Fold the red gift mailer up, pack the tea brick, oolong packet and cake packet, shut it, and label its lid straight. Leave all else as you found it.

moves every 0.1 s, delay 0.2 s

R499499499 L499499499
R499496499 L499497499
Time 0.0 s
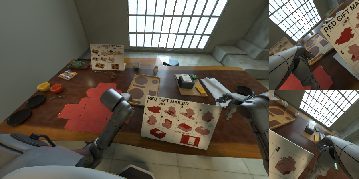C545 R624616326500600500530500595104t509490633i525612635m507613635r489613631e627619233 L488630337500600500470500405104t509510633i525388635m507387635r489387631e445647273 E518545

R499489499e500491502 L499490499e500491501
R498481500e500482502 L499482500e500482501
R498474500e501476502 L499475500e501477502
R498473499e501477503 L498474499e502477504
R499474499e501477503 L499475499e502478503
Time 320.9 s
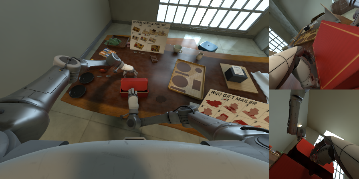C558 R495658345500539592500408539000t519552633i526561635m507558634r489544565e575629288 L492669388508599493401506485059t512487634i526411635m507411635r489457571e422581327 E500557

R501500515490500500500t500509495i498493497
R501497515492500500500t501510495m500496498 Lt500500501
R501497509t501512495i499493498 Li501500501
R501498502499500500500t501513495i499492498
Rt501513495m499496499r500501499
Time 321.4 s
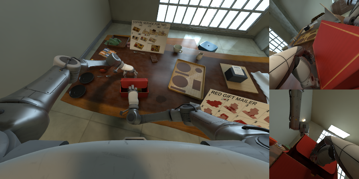C558 R495659352500552585500415552000t519552632i525561635m507557633r489544565e577627290 L492669388508599493401507485060t512487634i526411635m507411635r489457571e422581327 E500557

Rt501504498i499497499m500500501r500501497 Li501500500
R499497498499500500500t500499499i499500499m500503501
R500493492498500500500t498488501i501509501m501511502r500499501 Li501500499
R500489486497500500500t495471502i502520502m500518502r500499506
R500487484496500500500t494466501i501522501m500521501r500498507e506498501
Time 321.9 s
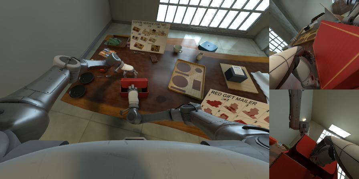C558 R495658351500554584500416554000t519550633i525560635m507559634r489545563e578627290 L492669388508599493401507485060t512487634i526411636m507411635r489457571e422581327 E500557

R500486485495500500500t495472500i500524500m500521500r500499506
R500485486495500500500i500520499m500515500
R501484487495500500500i498515499 Lt500500499
R501483487494500500500i499503499m500505500
R500482489493500500500t500501500i499496500m500502500
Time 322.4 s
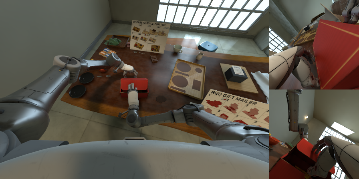C558 R495652344500560580500420560057t513514634i526589636m507585635r489543571e581627289 L492669388508599493401506485060t512487634i526411635m507411635r489457571e422581327 E500557

R499478493493500500500t500501500m500500499e502496505
R500475497493500500500i500496500m500499500e501494508
R500474501493500500500i500498500e500495508
R500475502492500500500e498496508 Li499500500
R500478502492501500500e496495508
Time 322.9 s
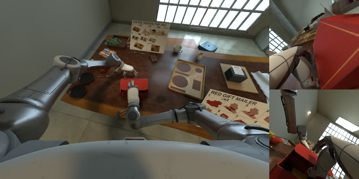C558 R495641340499571571499429571060t512513634i525589635m507589635r489543571e582626290 L492669388508599493401507486060t512487633i526411635m507411635r489457571e422581327 E500557

R500483503492501500500
R500490505492500500500
R500495508492500500500
R500498511493501500500
R500499514493501500500
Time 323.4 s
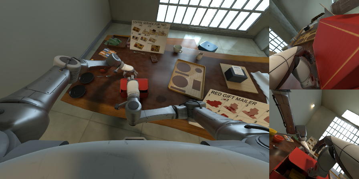C558 R495633342500581558500442581060t512513634i525588635m507589635r489543571e581624293 L492669388508599493401507486060t512487633i525411635m507411635r489457571e422581327 E500557

R500500518493500500500
R501500518494500500500e501492511
R501500511496500500500
hold
hold
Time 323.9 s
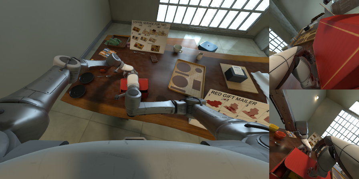C558 R495634350500588548500452588060t512513634i525588635m507589635r489543571e580621297 L492669388508599493401507486060t512487633i525411635m507411635r489457571e422581327 E500557

hold
R500505501
R500512503
R500517503501501500500
R500520502502501500500
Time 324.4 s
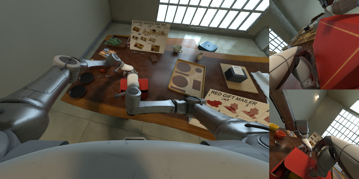C558 R494635351500588547500453588060t512513634i525588635m507589635r489543571e580621297 L492669388508599493401507486060t512487633i525411635m507411635r489457571e422581327 E500557

R500521502502500500500e503502496
R501522504e504501498
R501521509e502500499
R501520513498500500500e500499501
R501517515493500500500e499497505 Lt500500501
